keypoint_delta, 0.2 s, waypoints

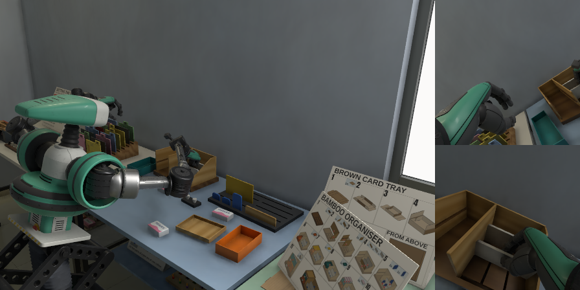R -137 762 1813, -16 96 25, 72 -6 69, 1, tips 16 38 124, 23 54 126, 7 54 125, -10 43 56, -22 42 51. L -485 507 1850, 32 87 37, -58 49 -65, 19, tips 15 -30 125, 23 -63 126, 7 -64 125, -10 -41 65, -22 -39 60. Base. Camera 1605, 0 33 94, 100 -1 0

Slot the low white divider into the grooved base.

R499500500506501504500501497t502515494i499493498m499493496r500499500l500500500 L500500500497502497503498503t500500500i500500499m500500500r500500500l500500500 B500500500
